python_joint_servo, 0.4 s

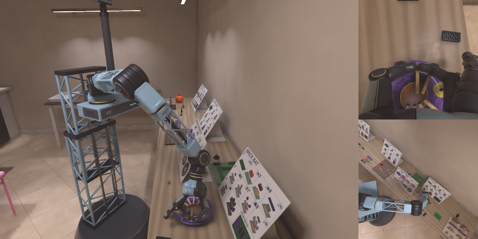R joints 26 76 31 87 85 -54 38, 794 -184 38, 11 -49 -86, -91 -39 10, 2, tips 0 -15 158, 30 110 168, 0 10 160, -30 110 168. Torso joints 719. Base. Camera 1153 -839 792, -50 80 -34, 85 53 -2
arm.servo_j([0.447, 1.333, 0.547, 1.514, 1.484, -0.951, 0.666])
arm.gripper.move(0.002)
arm.move_thumb(0.000, -0.015, 0.158)
arm.move_index(0.030, 0.110, 0.168)
arm.move_middle(0.000, 0.010, 0.160)
arm.move_ring(-0.030, 0.110, 0.168)
torso.move(0.719)
base.move(0.000, 0.000, 0.000)

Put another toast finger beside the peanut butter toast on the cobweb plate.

arm.servo_j([0.444, 1.345, 0.541, 1.507, 1.474, -0.943, 0.667])
arm.gripper.move(0.000)
arm.move_thumb(0.000, -0.014, 0.157)
arm.move_middle(0.000, 0.007, 0.159)
